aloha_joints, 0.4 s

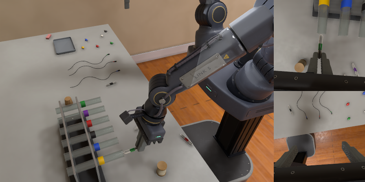R joints -2 11 -13 84 -17 82 -9, 431 -360 326, 0 0 -100, 0 -100 0, 110. L joints 6 38 2 96 -38 34 26, 549 257 99, 25 2 -97, 8 -100 0, 8. Torso joints 533. Camera 686 644 696, -23 -71 -66, -95 30 1
[0.107, 0.666, 0.029, 1.678, -0.659, 0.595, 0.462, 0.07, -0.035, 0.189, -0.227, 1.475, -0.305, 1.423, -0.150, 1.00, 0.533]

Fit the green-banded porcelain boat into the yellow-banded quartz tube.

[0.125, 0.746, 0.058, 1.526, -0.627, 0.663, 0.398, 0.05, -0.035, 0.189, -0.227, 1.475, -0.305, 1.423, -0.150, 1.00, 0.533]
